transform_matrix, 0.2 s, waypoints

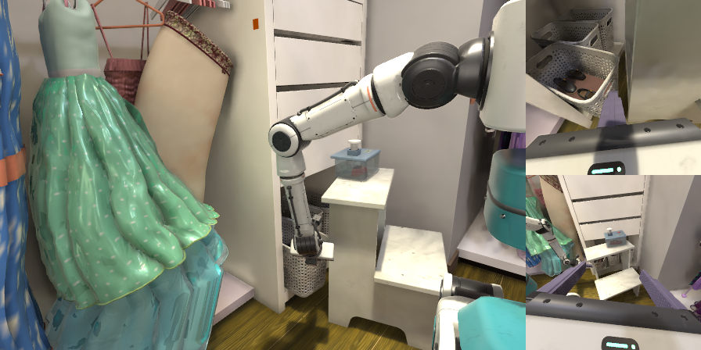R 411 -61 732, 23 89 -39, 92 -34 -22, 128. L 316 552 266, 75 18 -64, 23 -97 0, 0. Camera -553 204 844, 81 52 -28, 52 -85 -5
right matrix: 0.329 0.915 0.232 0.411 0.307 -0.337 0.890 -0.061 0.893 -0.222 -0.392 0.732; gripper: 0.128
left matrix: 0.624 0.228 0.747 0.316 0.145 -0.974 0.176 0.552 0.768 -0.002 -0.641 0.266; gripper: 0.000

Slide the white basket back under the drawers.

right matrix: 0.329 0.915 0.232 0.411 0.307 -0.336 0.890 -0.061 0.893 -0.222 -0.391 0.732
left matrix: 0.614 0.287 0.735 0.334 0.183 -0.958 0.221 0.569 0.768 -0.002 -0.641 0.269
